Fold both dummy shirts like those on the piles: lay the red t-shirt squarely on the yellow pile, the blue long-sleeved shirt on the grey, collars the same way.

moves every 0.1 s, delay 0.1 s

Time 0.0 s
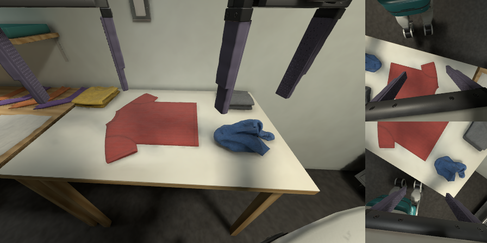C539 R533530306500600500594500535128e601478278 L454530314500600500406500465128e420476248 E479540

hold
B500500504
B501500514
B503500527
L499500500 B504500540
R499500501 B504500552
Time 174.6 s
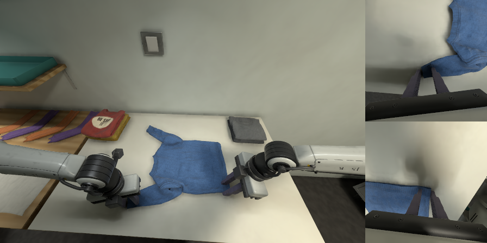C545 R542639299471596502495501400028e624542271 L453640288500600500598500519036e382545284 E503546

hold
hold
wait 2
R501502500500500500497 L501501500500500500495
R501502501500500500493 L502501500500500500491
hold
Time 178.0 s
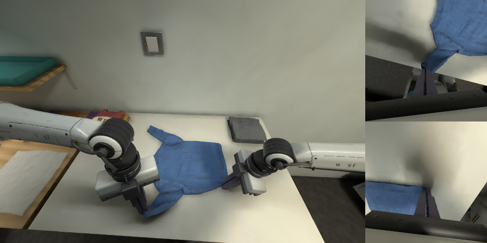C545 R542639301471596502495501400004e623542272 L475613277506596474592504539003e397537297 E503546

L532488495496493496500
L533490496498493495500
L534491497498494495500
L532492497498494495500
L530492498498494495500e514500507
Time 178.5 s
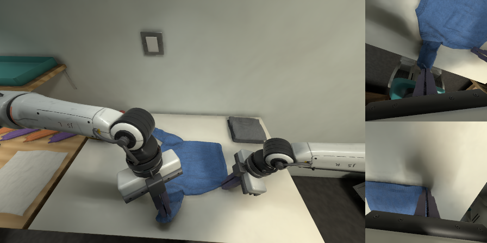C545 R542639301471596502495501400004e623542272 L493607274517594470587500549003e408538303 E503546

L528492500500496495500e514496507
Re499500501 L525493503503498495500
L523494507504498495500
L522494511504498495500
L520496514504499495500
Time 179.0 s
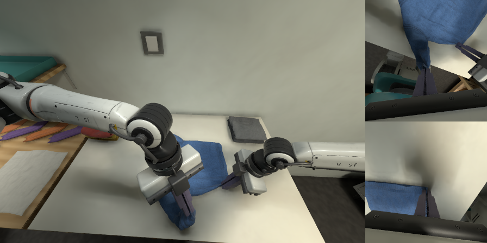C545 R542639301471596502495501400004e623541272 L507603276527593474584491554003e415536306 E503546

L518496515504499495500
L511497510
L503499503501499499500
hold
hold
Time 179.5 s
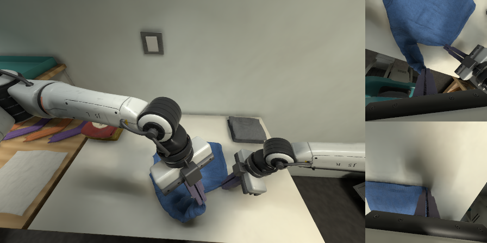C545 R542639301471596502495501400004e623541272 L513601280532592478582484555003e417536307 E503546

hold
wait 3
R500500500500500502500 L504491505501499500500
R500498500500500503500 L507483511503497500500
R500497501500500503500 L507481515504496500500
R500496501500500503500 L507483518504496500500
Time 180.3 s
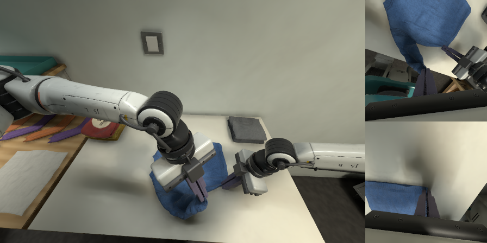C545 R542638301468595502495500400004e624541270 L515596283533593482581483557003e419532307 E503546

R500496502500500504500 L506484522503496500500
R500496502500500504500 L506486525503497500500
R500496501500500503500 L506486530505497499500
R500496501500500503500 L505487535506497499500
R500496502498499502500 L505490539507497500500
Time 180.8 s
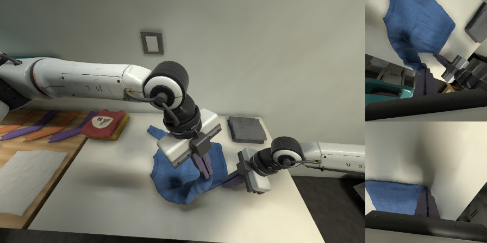C545 R542636302462593502495500400004e626541267 L518588297534594491577478560003e420527307 E503546

R500496503495498501500 L505493541506498500500
R500496504494498500500 L504498541504498500500
R500496503495498500500 L504503539503497499500
R500496504495498500500 L504508537503497499500
R501496504495498500500 L504511536502497500500
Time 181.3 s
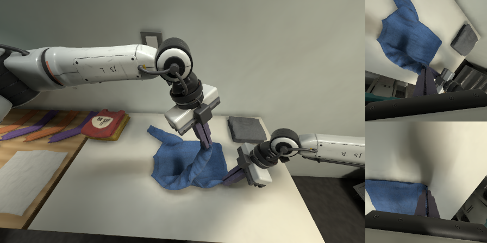C545 R542634304461592493498492400004e624541270 L521587319534594499574473562003e424528308 E503546

R501498504494497500500 L503514536502496500500
R500499505494497500500 L503515534
R500499505494497500500 L503518532502498499500
R500500505493497499500 L504521531503498499500
R500501505492497499500 L504525530
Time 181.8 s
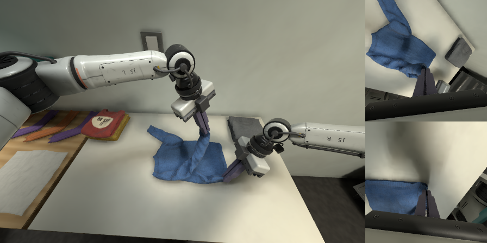C545 R542633306462590481503480402004e620542276 L522595338535594503571471564003e429533310 E503546

R500500505492497499500 L504528528502499500500
R500500505492497498500 L504529525503499500500
R500500505492497498500 L503528521503499500500
R500500505492497499500 L502526518
R500501505493498499500e483501515 L502525516502499500500
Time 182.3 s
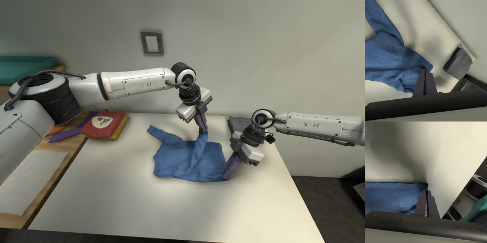C545 R542633309465587465508465407004e612544284 L524611351534594507570469564003e436542310 E503546

R500502505493498498500e483501514 L502525514
R500502504493497498500 L502525511
R500503504493497498500 L501524509501499499500
R500503504494498499500 L501521507502499499500
L500514504
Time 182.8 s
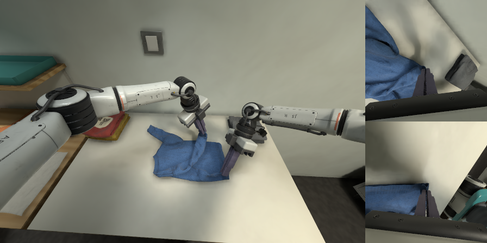C545 R542633312470582451511452413004e602546291 L525624357535593509569468564003e441549309 E503546

hold
R501500500500500499500
hold
R500500501500500500500
hold
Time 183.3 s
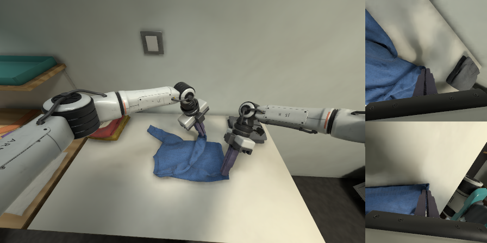C545 R542634312471581450511451414004e602546291 L525626358535593510569467564003e441550309 E503546

L500498499500501500500
R500501502499500501500 L499489494500503499500
R500501504 L498479488500504498500
R500501504499499501500 L498476485499505497500
R501501504499499501500 L499477484499505497500
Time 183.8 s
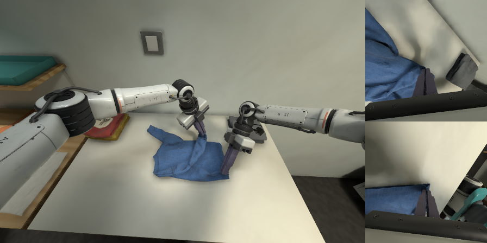C545 R542634313470580449512450414004e600547292 L525620355537592509571465561003e436546309 E503546

R501501505499499501500 L499480483499506497500
R501501505499500501500 L499481483499506497500
R500501505499500501500 L499484482499505497500
R501501505499500501500 L499486481500505497500
R501501505499499501500 L499488480501507498500
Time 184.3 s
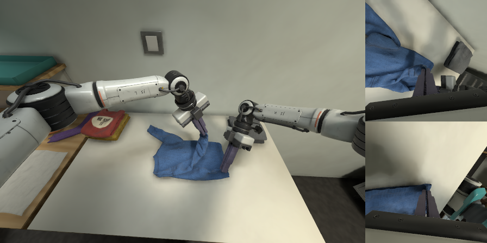C545 R543634316468579447514448415004e598549293 L524610345543590504575462554003e427543309 E503546

R500501504499499501500 L500489479501508498500
R500501503 L501490476501508498500e489494498
L500491475502508498500
L501493475502508499500
L502494476502509499500
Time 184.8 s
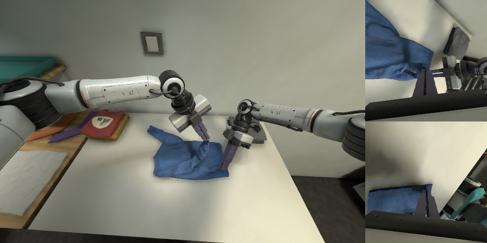C545 R543635317468578446515448416004e596551294 L524605333546589501581458541003e422541308 E503546

L502495478502509498500
L502497480502508498500
L502500483502507499500
L503502485502506500500
L504505486503506500500
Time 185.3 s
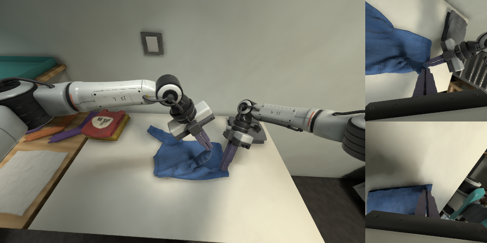C545 R543635317468578446515448416004e596551294 L525603322548588497585454527003e419541307 E503546

L504508487503506500500
R500500500499500500500 L504510489503506500500
L505512490503506500500
L505514491503506500500
L505515493503506499500
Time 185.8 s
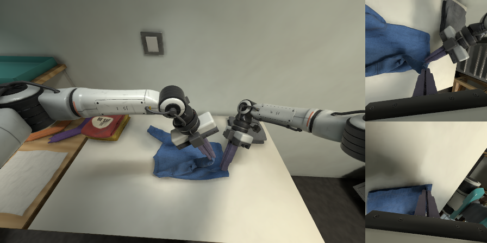C545 R543635317468577445515447417004e595551294 L528608315548588497587453515003e421544307 E503546

L503509496
L501503499501501500500
hold
hold
hold
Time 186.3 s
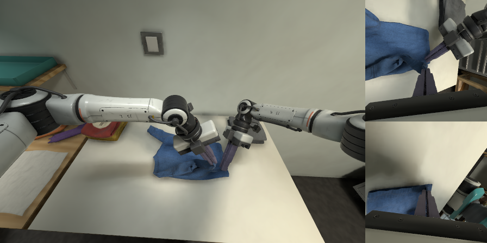C545 R543635317468577445515447417004e595551294 L529611314548588497587453510003e422546307 E503546

R500499500500500500505 L500502501497495500500
R500499500500500500511 L500504501494489500500
L501506500493487500500
R500500501500500500518 L501506500493487501500
L502506500493487501500
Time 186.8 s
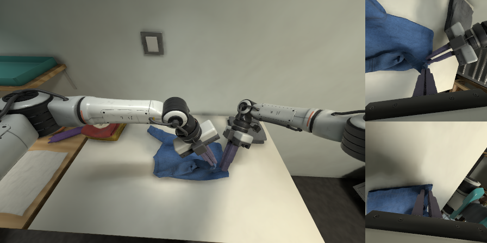C545 R543635317468577445515447417022e595551294 L529614314548588497584455530003e422547307 E503546

R500500502 L502506500493487500500
R500500504502501500500 L502506500493487500500e502502500
R500499506504501500500 L502507500493487500500e504500501
R502499509504501500500 L503507500493487501500e503504500
R502500513504502500503 L503507501493487501500e504505500
